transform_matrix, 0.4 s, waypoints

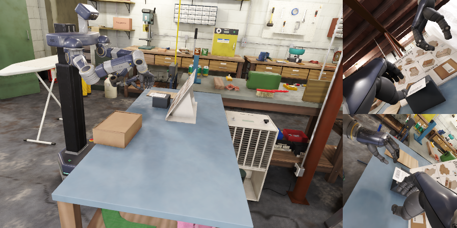R 574 -222 163, 0 0 -100, 18 98 0, 34, tips 15 22 124, 21 71 125, 4 71 125, -12 72 122, -28 74 110. L 527 -73 124, 86 0 -52, -52 0 -86, 26, tips 15 -26 124, 21 -67 126, 4 -67 125, -12 -68 122, -27 -70 110. Base. Camera 980 -1583 575, -14 91 -38, 98 18 7
right matrix: -0.984 0.177 0.002 0.574 0.177 0.984 0.004 -0.222 -0.001 0.004 -1.000 0.163; gripper: 0.034; thumb: 0.015 0.022 0.124; index: 0.021 0.071 0.125; middle: 0.004 0.071 0.125; ring: -0.012 0.072 0.122; little: -0.028 0.074 0.110
left matrix: -0.001 -0.517 0.856 0.527 -1.000 -0.001 -0.001 -0.073 0.002 -0.856 -0.517 0.124; gripper: 0.026; thumb: 0.015 -0.026 0.124; index: 0.021 -0.067 0.126; middle: 0.004 -0.067 0.125; ring: -0.012 -0.068 0.122; little: -0.027 -0.070 0.110
base: 0.000 0.000 0.000

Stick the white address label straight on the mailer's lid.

right little: -0.028 0.074 0.109
left matrix: 0.003 -0.334 0.942 0.563 -1.000 0.003 0.004 -0.079 -0.004 -0.942 -0.334 0.080; thumb: 0.015 -0.027 0.124; middle: 0.004 -0.067 0.126
